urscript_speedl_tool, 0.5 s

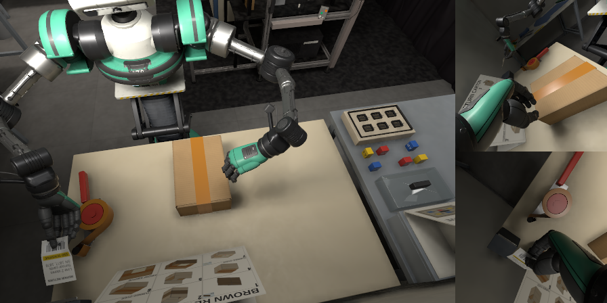R -442 685 132, 15 34 -93, -6 94 33, 0, tips 15 43 124, 20 53 125, 4 53 125, -12 49 122, -27 50 110. L 28 691 351, -14 99 -1, 97 13 22, 12, tips 15 -33 124, 21 -61 125, 4 -61 126, -12 -61 122, -28 -63 109. Base. Camera 1711, 0 86 51, 100 0 0

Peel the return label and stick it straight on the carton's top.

speedl(in_tool([-0.086, 0.015, -0.075, 0.00, 0.00, 0.00]), a=5) # right
rq_move(255) # right
set_thumb([-0.001, -0.002, 0.002]) # right
set_index([0.000, 0.000, 0.000]) # right
set_middle([0.000, 0.000, 0.000]) # right
set_ring([0.000, 0.000, 0.000]) # right
set_little([0.000, 0.000, 0.000]) # right
speedl(in_tool([0.000, 0.000, 0.000, 0.00, 0.00, 0.00]), a=5) # left
rq_move(221) # left
set_thumb([0.000, 0.000, 0.000]) # left
set_index([0.000, 0.000, 0.000]) # left
set_middle([0.000, 0.000, 0.000]) # left
set_ring([0.000, 0.000, 0.000]) # left
set_little([0.000, 0.000, 0.000]) # left
set_base([0.000, 0.000, 0.000])
